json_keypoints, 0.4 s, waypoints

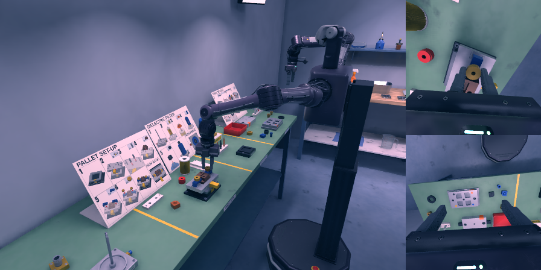R 333 -387 379, 0 0 -100, 0 100 0, 110. L 474 528 109, 0 0 -100, -96 -28 0, 29. Base. Camera -106 1502 766, 49 -78 -39, -85 -52 -2
{"right": {"points": [332.8, -387.3, 499.4, 332.5, -452.2, 379.4, 332.6, -322.2, 379.5]}, "left": {"points": [473.4, 527.5, 229.0, 450.5, 520.9, 108.9, 497.1, 534.6, 109.1]}, "base": [0.0, 0.0, 0.000]}

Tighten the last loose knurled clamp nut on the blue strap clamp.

{"right": {"points": [333.4, -387.3, 499.4, 333.0, -452.1, 379.3, 333.1, -322.1, 379.5]}, "left": {"points": [473.7, 527.3, 227.7, 443.5, 518.0, 107.7, 504.2, 536.9, 107.8]}, "base": [0.1, 0.0, 0.000]}
